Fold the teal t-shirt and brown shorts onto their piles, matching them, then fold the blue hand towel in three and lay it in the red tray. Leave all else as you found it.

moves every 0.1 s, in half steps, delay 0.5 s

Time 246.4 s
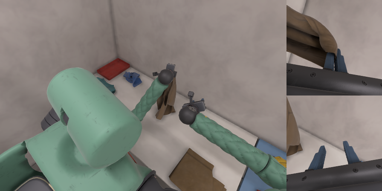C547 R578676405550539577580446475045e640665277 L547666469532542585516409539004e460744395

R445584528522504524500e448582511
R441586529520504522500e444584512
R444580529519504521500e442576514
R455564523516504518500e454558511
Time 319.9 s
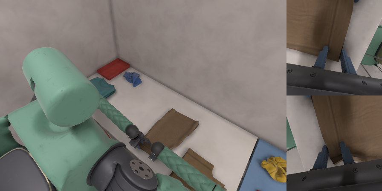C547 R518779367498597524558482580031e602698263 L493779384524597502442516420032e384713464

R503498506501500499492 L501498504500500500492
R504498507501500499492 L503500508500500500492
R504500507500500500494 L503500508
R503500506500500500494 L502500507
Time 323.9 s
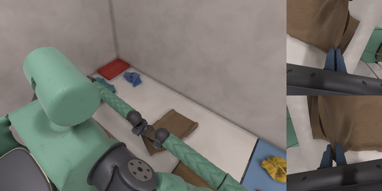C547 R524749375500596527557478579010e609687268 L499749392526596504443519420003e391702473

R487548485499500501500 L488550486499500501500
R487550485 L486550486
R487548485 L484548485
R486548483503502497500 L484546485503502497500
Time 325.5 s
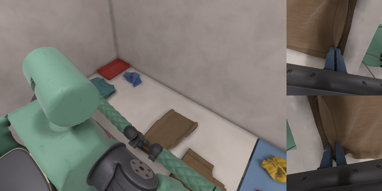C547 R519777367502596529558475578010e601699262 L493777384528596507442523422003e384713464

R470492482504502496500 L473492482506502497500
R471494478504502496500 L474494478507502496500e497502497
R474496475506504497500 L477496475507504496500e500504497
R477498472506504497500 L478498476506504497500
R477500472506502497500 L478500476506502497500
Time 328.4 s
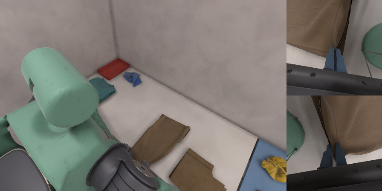C547 R499778347519586548557451566010e588712247 L476777367545585526443550435003e377724453

R500496503 L501496504
R500496503500500500510 L503494503500500500510
R500496503 L503494503
R500494503 L500494503
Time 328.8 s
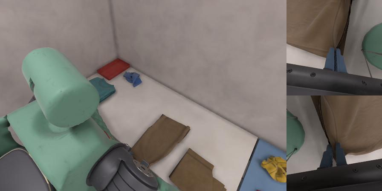C547 R500778347519586548557450566010e588712247 L476777367545585526443550435003e377723454

R497488500 L496490499
R494480494 L493482493
R488472489e506494503 L488474489
R487466487500500500513 L486468486501500499513
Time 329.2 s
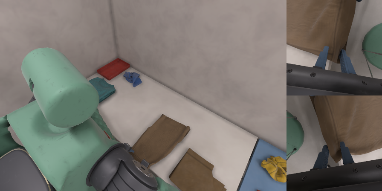C547 R500777347519585549556450566030e588712247 L477777368545586526443550435030e378723454

R487466487503500497500 L487466485503500497500
R487466487506500494520 L486466486504500496520
R488474489506500494500 L488472489506500494500e507504498
R491482492504500496500 L491480492
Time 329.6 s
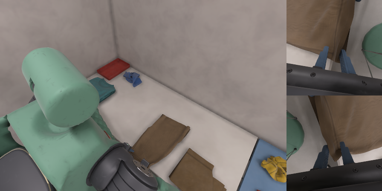C547 R500774347519585549557450566030e589711247 L476774368545586526443550435030e378723454

R496490496 L496490496503500497500
hold
hold
hold
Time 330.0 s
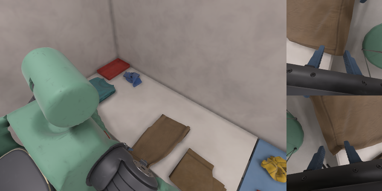C547 R497767344521584551555447564050e588711246 L474767365547584528444552436050e377724453

hold
hold
hold
hold
hold
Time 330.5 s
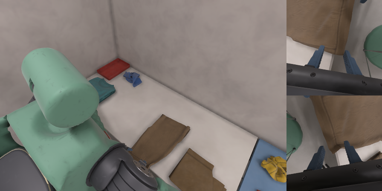C547 R496766344522583552555446564050e588712245 L473765364548582529445555437050e378725452

hold
R497498503 L497498503
L497498506 B499499500
R497496506 L497498506 B497498500
R497496509 L497498506 B497497500
R497498509 L497498509 B497496500
R497498511 L496498513 B496495500
R497498514 L496498516 B494494500
R497498517 L497498517 B494494500
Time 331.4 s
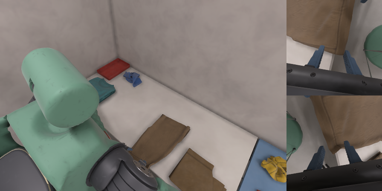C547 R496766344522583552555446564050e587713245 L473765364548583529445555437050e378724453

R497498517 L497498517 B494493500
R495498520 L496498521 B493492500
R496498521e502506530 L496498521 B492492500
R496498524 L496498521 B491492500
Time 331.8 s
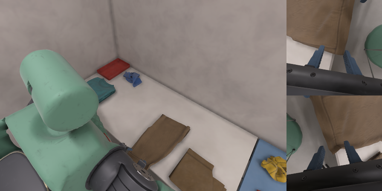C547 R496766344522583552555446564050e587714245 L473765364548583529445555437050e376723452

R495498526 L495498526 B491491500
R495498526 L496498527 B491490500
R496498527 L496498527e488470521 B490489500
R496498527 L496498527 B489489500
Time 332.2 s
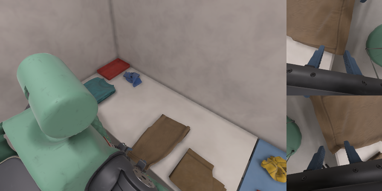C547 R496766344522583552555446564050e587716245 L473765364548582529445555437050e374720450

R496498530 L496498530 B489489500
R496498530 L495498531 B489488500
R495498531 L495498531 B489488500
R495498531 L496498530 B489489500
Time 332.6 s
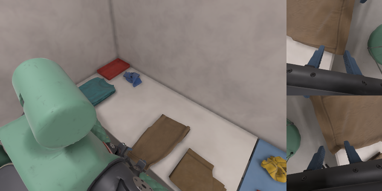C547 R496766344522583552555446564050e587718245 L473765364548582529445555437050e371715448

R496498533 L496498533 B489488500
R496496533e499504535 L495498534 B488488500
R496496533e501504537 L496498533 B488487501
R495498531e498506534 L498496531 B488487500
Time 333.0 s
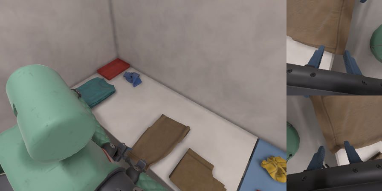C547 R496766344522583552555446564050e587720244 L473765364549582529445555437050e367709444

R496498530e495506531 L496496530 B488488500
R498498531e496504530 L495498531 B488488500
R496498530e496504530 L496498530 B489488500
R496498530e496506530 L498498531 B489488500
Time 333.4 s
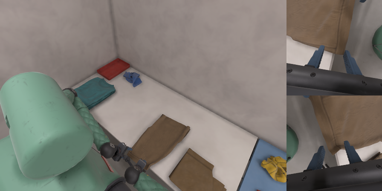C547 R496766344522583552554446564050e586722244 L473766365548583529445554437050e363703440

R498498528e496504530 L496498530 B489489500
R496498527e496504530 L496498527 B490489500
R496498527e496502527 L496498527 B490489500
R498498525 L498498528 B490490500
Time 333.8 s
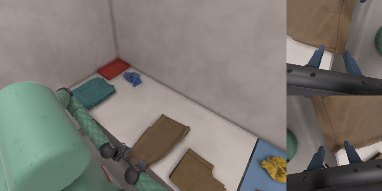C547 R496766344522583552554446564050e586724243 L473766365548582529445555437050e359697435

R496496524 L499496524 B490491500
R498498523 L496498521 B491491500
R499498521 L496498521 B492491500
R498496520 L500498520 B493492500
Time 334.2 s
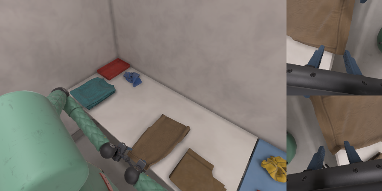C547 R496766344522583552554446564050e585725242 L473766365549582529445555437050e356692430

R499496518 L500496517 B493492500
R499498516 L497496517 B493493500
R499498513 L497496514 B494494500
R497498511 L497498511 B495495500
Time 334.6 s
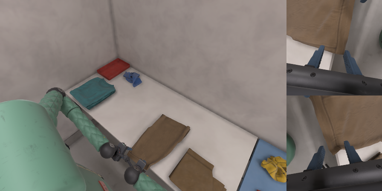C547 R496766344522583552554446564050e585726241 L473766365548582529445555437050e353687425

R499498510 L499498510 B496495500
R499498510 L500498508e504488507 B496496500
R500498506 L500498506 B497497500
R500496503 L500498503 B498498500
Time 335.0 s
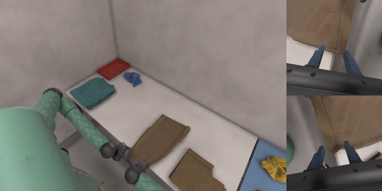C547 R496766344522583552554446564050e584727240 L473765365548582529445555437050e351684421

hold
R500498500 L500498500
hold
hold
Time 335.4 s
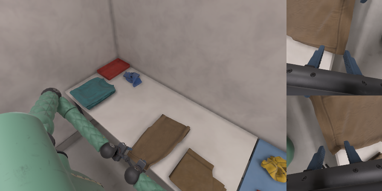C547 R496766344522583552554446564050e584727240 L473765365549582529445555437050e350682419

hold
R497502494504500496504 L494502492504500496504
R493508490510500493512 L488510486510500493512
R490516485515500487500 L484516482515500487500
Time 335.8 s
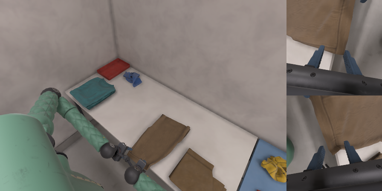C547 R496766344522583552554446564050e583727240 L473766365548582529445555437050e350681418

R490520485518500484508 L484518479518500484508
R491520489520500483500 L484522482521500484500
R496520493522500483500 L491522489522500483500
R500524497522500483500 L499524496521500481500
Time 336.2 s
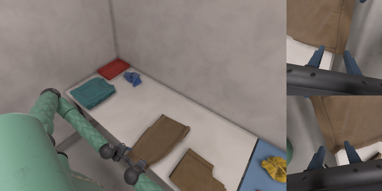C547 R496767344523581553553443563060e583728240 L472766364550581531446557438055e349682418

R503526500521500481500e492508500 L501524499521500481500e504530484
R503522503520500483500 L501524501521500481500
R504520504521498484500 L503522503520500483500
R510516510515500487500 L506516506515500487500
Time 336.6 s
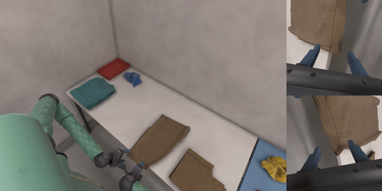C547 R494771342533570564546429554070e580731236 L469771361559569541454571447070e346688413

R517512517511500491500 L513510513511500491500
R522508524 L520506522
R526504528501500499500e513488518 L524504526
R522500524 L522500521
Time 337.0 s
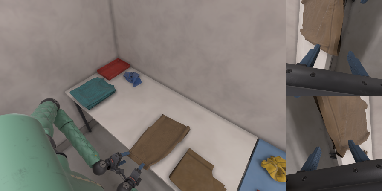C547 R494777343541554574535416542070e577733235 L469777361568553551465584459070e346695408

R517498517 L514498514
R509498506 L507496504
L501496499
hold
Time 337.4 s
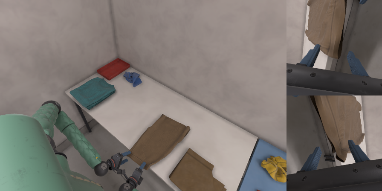C547 R498780347543546577531412536070e577733235 L472780365570546554469588465070e347699407

hold
hold
hold
L503498497
